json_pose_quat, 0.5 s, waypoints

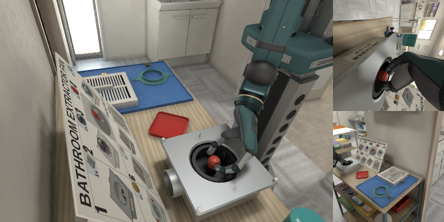R 562 322 83, 72 -16 -68, 15 99 -8, 33, tips 15 23 124, 22 71 125, 4 71 125. Base. Camera 837 544 496, -38 -67 -64, -89 45 5
{"arm": {"position": [0.562, 0.322, 0.083], "rotation": [0.397, 0.051, 0.914, -0.067], "gripper": 0.033, "thumb": [0.015, 0.023, 0.124], "index": [0.022, 0.071, 0.125], "middle": [0.004, 0.071, 0.125]}, "base": [0.000, 0.000, 0.000]}

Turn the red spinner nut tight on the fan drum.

{"arm": {"rotation": [0.405, 0.046, 0.911, -0.067], "gripper": 0.021, "thumb": [0.015, 0.029, 0.124], "index": [0.022, 0.064, 0.125], "middle": [0.004, 0.067, 0.125]}}
